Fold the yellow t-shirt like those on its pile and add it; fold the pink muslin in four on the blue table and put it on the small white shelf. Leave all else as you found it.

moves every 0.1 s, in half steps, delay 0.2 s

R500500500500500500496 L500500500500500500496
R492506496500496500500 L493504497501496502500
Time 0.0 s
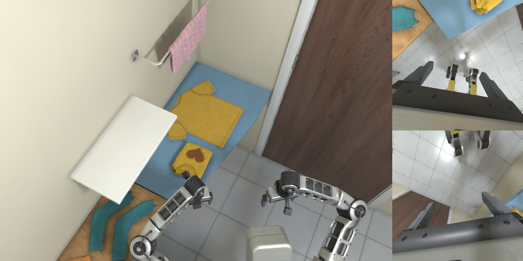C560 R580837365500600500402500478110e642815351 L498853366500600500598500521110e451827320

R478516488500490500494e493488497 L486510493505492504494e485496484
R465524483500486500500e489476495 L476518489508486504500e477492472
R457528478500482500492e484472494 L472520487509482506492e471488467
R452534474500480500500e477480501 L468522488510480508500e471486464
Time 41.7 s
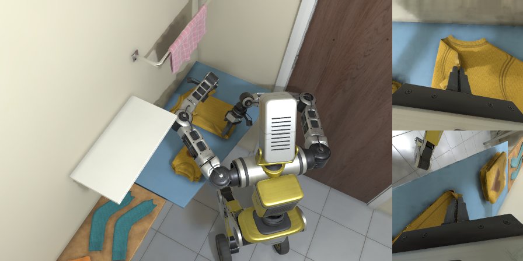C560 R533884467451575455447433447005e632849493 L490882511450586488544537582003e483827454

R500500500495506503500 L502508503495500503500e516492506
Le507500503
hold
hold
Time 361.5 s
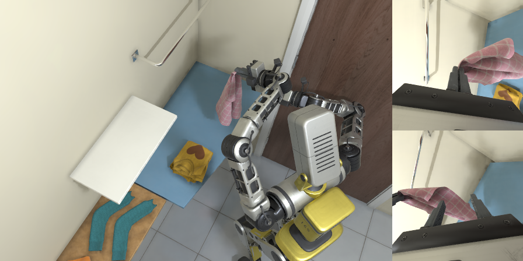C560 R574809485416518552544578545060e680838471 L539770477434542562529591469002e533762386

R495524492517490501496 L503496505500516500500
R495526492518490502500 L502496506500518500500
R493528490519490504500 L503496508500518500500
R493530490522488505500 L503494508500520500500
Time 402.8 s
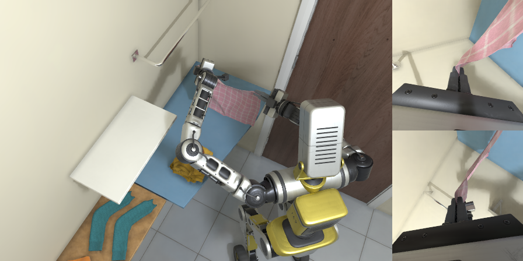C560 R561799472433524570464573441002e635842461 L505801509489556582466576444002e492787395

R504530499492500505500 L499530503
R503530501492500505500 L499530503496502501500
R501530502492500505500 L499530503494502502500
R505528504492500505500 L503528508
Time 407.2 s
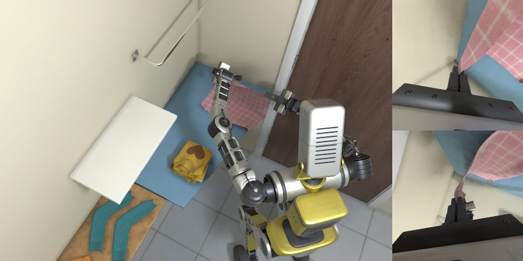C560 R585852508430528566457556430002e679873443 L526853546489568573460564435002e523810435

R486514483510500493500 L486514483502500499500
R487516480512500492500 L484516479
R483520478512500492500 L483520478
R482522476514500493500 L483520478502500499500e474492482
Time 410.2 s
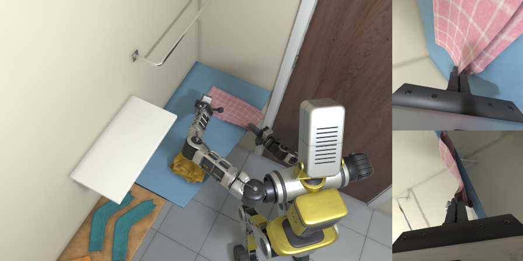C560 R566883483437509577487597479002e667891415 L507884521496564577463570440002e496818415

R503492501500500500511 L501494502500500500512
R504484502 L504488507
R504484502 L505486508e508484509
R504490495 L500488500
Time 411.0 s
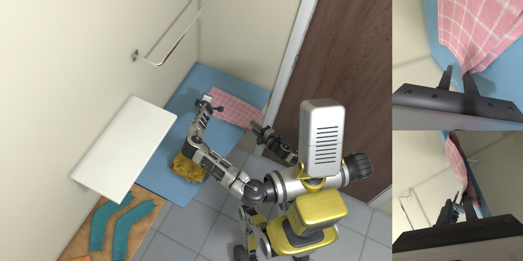C560 R568880482437509577488597479027e669890415 L507881521496563577463571440026e496816414

R515498483 L498486479
R516498485 L501484480
R519500485500500500505 L506484480500500500505
R521500489 L510484479
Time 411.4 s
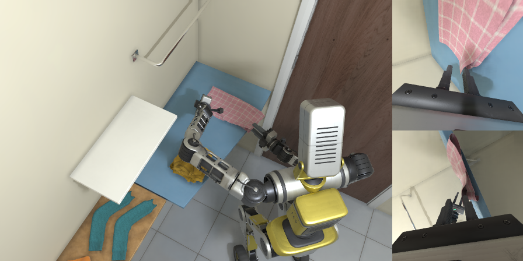C560 R571879478437509577488597479027e672890412 L507878517496563577463571440026e493814411

R524500494500498500505 L515484478500498500500
R530504502501494497500 L526484474501496497500
R537504509503492493505 L537482469502494496507
R540506517503490491500 L547480466505492497500
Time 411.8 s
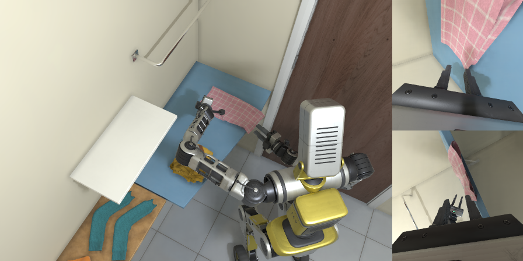C560 R575880475437509577488597479037e677890410 L509875512496563577463571440031e490813406

R539508522502488489504 L555482464507490496500
R538510528502488489500 L558484464507488496500
R533508529503490491500 L556486465507488496504
R526508528503494491500 L554488469507490496500
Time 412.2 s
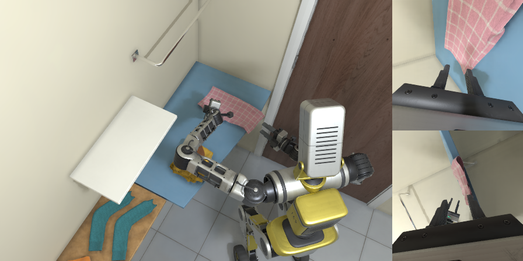C560 R583881478432512572496598480046e688885416 L518871505493561579469574440038e488814403

R520508527503496491500 L552492473507490496500
R516508525503496491500 L551494476507490496500e510502519
R514506525502494492505 L551494476507490496500
R513506523502496492500 L550494477507490496500
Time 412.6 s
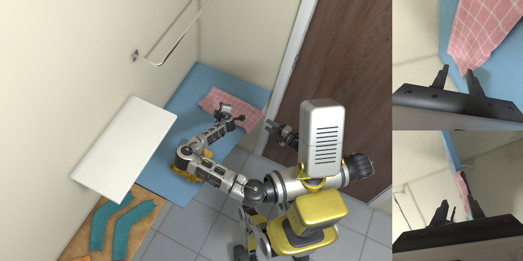C560 R589882483429514569503598482046e696878422 L528868499489558581475577441042e488816404

R513508520502498492500 L543496479507490496504
R512506518502498492500 L541496483507490496500
R512504518503498493500 L540498484507490496500
R509506518501498494500 L536500486507492496500
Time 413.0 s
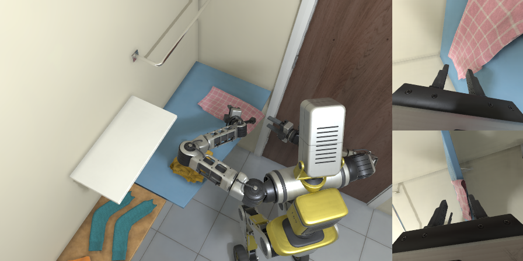C560 R592884489428518567510598484051e699874427 L540867493484553583483581444044e491818409

R507506514501498494500 L528498489505494497500
L517498493
L506500498
hold
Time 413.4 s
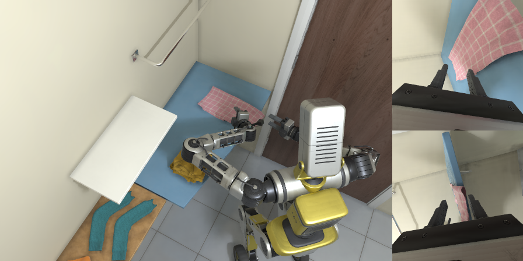C560 R594885493428521566515598486051e701871430 L548866490480550584489584447046e495820414

hold
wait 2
R500502500
L500502500e502490503
Re499494496 Le502490503
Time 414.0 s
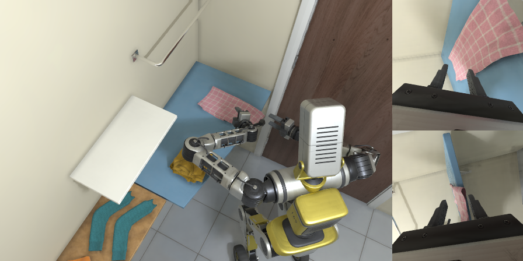C560 R594885493428521566515598486051e701870430 L549866490480550584489584447046e496821415

Re496488491 Le502490503
Re493486486 Le504488502
Re491486482 Le505486504
Re489482479 Le505484504
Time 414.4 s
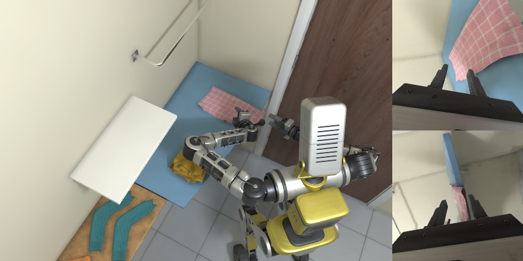C560 R594885493428521566515598486051e700869429 L549866490480550584489584447046e496819415

Re486482475 Le505482504
Re485482474 Le507482503
Re484482475 Le507482503
Re484482475 Le507484503
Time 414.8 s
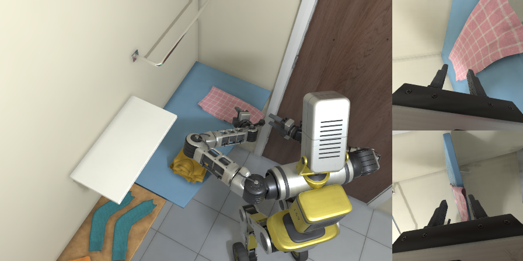C560 R594885493428521566515598486051e698866425 L548867490480550584489584447046e497815416

Re485484477 Le507484503
R500500500e485486481 Le506486501
Re490488485 L500498500e504490502
R500498500 Le503492501
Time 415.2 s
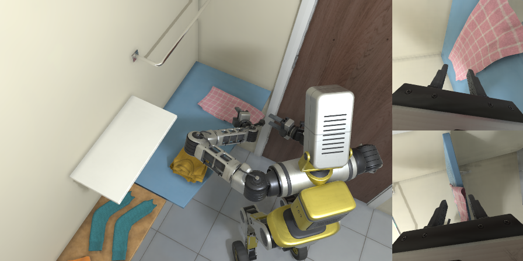C560 R594885493428521566515598486051e694862419 L548867490480550584489584447046e499812417

hold
hold
hold
hold
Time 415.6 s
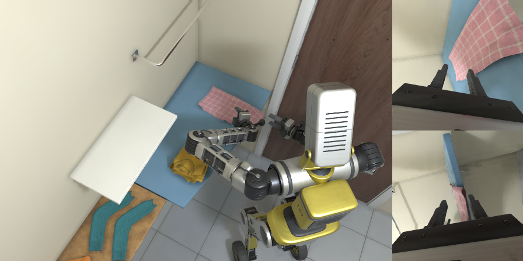C560 R594885493428521566515598486051e693860417 L548867490480550584489584447046e499810417

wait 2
R502500499 L503500501
R503500501 B500500502
R504500499 L504500502 B500500505
R506500501500502500500 L504500502 B500500508
R507500500 L507500503500502500500 B500500510
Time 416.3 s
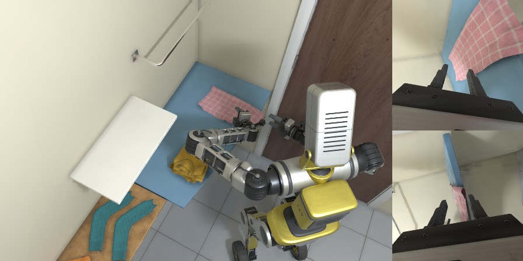C560 R594885493428521566515598486051e693860417 L549866490480550584489584447046e499810417

R510500501500502500500 L511500505 B500500512
R516500502500504500500 L515500509500504500500 B500500514
R519500504500506500500 L521500510500506500500 B500500515
R524500503500506500500 L522498512500506500500 B500500517
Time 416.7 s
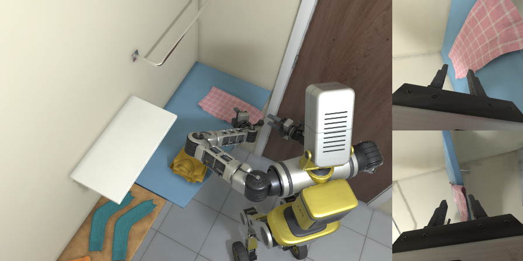C560 R592885493427521565516598486051e692860419 L547867489478550584490584447046e499810414

R527500504500506500500 L525498512500506500500 B500500519
R527500504500506500500 L528500513500506500500 B500500521
R529500505500506500500 L529500515500506500500 B500500522
R534500504500508500500 L531500518502508499500 B500500522
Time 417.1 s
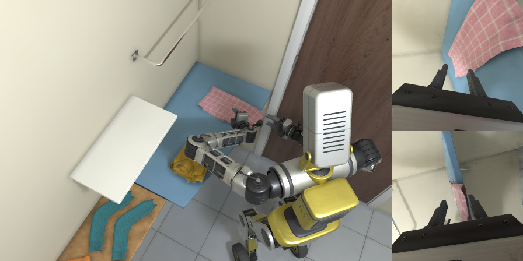C560 R591885492426521564516598486051e692860420 L545866488477550583491584447046e499811411

R535500506500508500500 L535500517502508499500e518498520 B500500523
R537500505500508500500 L536500519500508500500 B500500524
R538500506500510500500 L536498519500510500500 B500500524
R539500505500510500500 L538500521500510500500 B500500524
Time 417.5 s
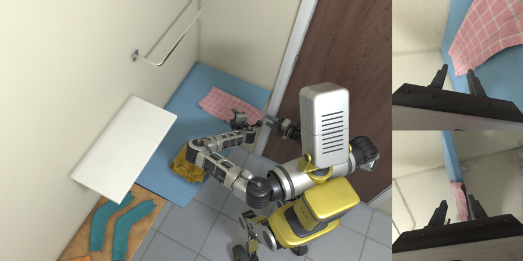C560 R590885492425521563516598487051e691860421 L544867487477550583492585447046e500811408

R539498505500510500500 L538500521500510500500 B500500524
R540500507500510500500 L539500520500510500500 B500500523
R538500506500508500500 L539500520500508500500 B500500522
R537500505500508500500 L536500519500508500500 B500500522
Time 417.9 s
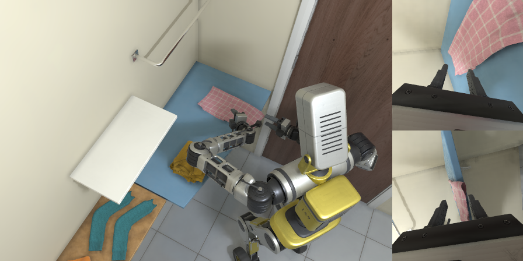C560 R589885492425521563516598486051e691859422 L543866487476550583492584447046e501812404

R538500506500510500500 L536500519500510500500e518496520 B500500521
R535500506500510500500 L534500519500510500500e518494520 B500500519
R535500506501508502500 L534498519500508500500 B500500517
R532500505501506502500 L533500517500508500500 B500500515
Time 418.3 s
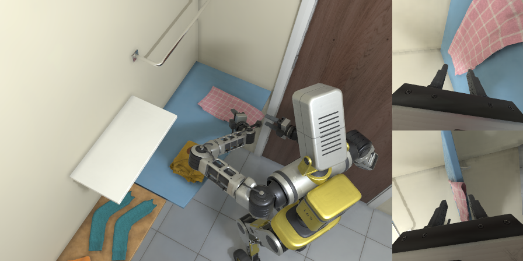C560 R589885492425521563516598486051e691858421 L543867487476550583492584447046e503812401

R529500505500506500500 L529500515500506500500 B500500513
R525500505500506500500 L525500512500506500500 B500500511
R522500505500506500500 L522500512 B500500509
R518500502500506500500 L518500510500504500500 B500500507
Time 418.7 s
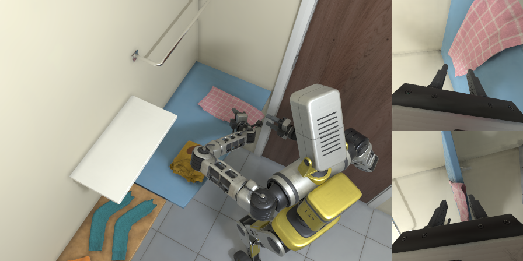C560 R590885492426521564516598487051e690858419 L545866488477550584491584447046e505812400

R516500502 L514500507500504500500 B500500505
R513500501500502500500 L512500507500504500500
R510500501500502500500 L511500505
R508500502 L508500504500502500500
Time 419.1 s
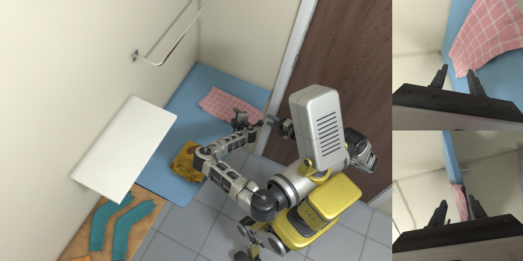C560 R592885493427521565516598486051e691858418 L546866489478550584490584447046e506813400

R506500501500502500500 L505500504
hold
hold
hold
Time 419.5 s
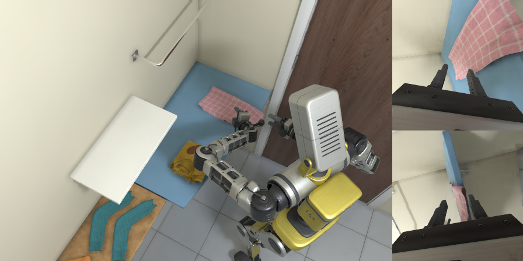C560 R594885493427521565516598486051e691857417 L548867490479550584490584447046e507813401

R499502498 L508500495502498499500
R498504497501502502500 L517500486503496498500
R496508498501504502500 L526502481505496497500
R494508499501504502508 L530504480508496497505
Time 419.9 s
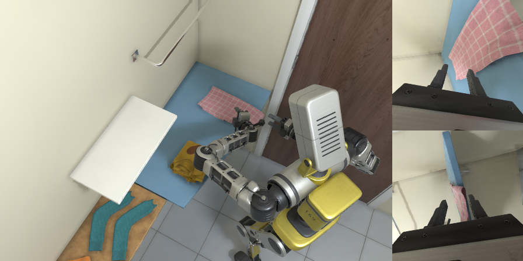C560 R593885493428521566515598486051e691858416 L548866489479550584490585448046e508813401

R493508500501504502500 L533506478509494496500
R493508500503504501500 L536508474509494496500
R490508499503504501500 L537510473509492496500
R489508502501504502500 L540512474509492496504
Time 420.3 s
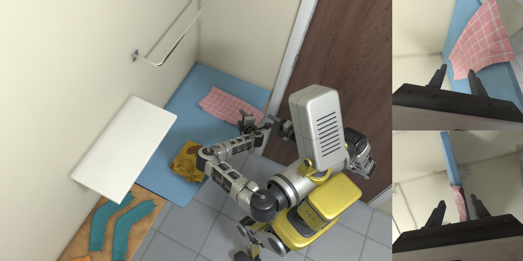C560 R592887492429519568514598486059e687861411 L555867485477546586494587452051e510818401

R489506505 L541514475511492495500e530530509
R490504507501502502500 L541518475513492494500
R488502508 L538522478512492497500
R485502510500502500500 L538526478512492497500
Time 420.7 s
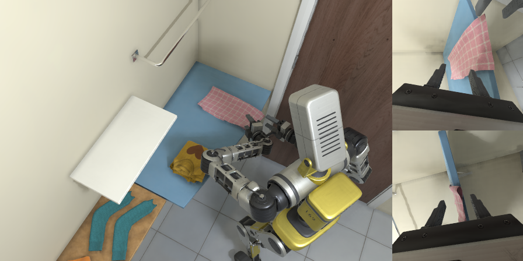C560 R590889493431518570513598487059e682863408 L563870479474540588499591458055e515825402

R484502513 L537530480512492497500
R484502515500502500500 L534536482513494498505
R484500515 L530538483513494498500
R484500515 L526538485512494497500
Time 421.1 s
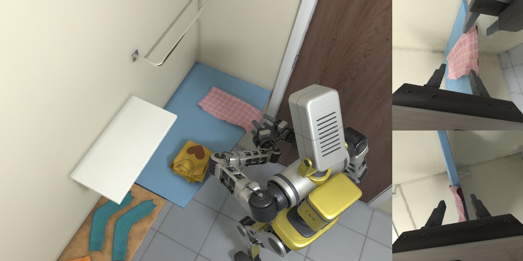C560 R587889495432517571512598487059e678865410 L571875475469533589504594467055e524833403

R484500515 L525536486511496498500
R485500514 L521534489509496499500e537524497
R487500513 L516530492507496500500
R490500511 L513524494506498501500
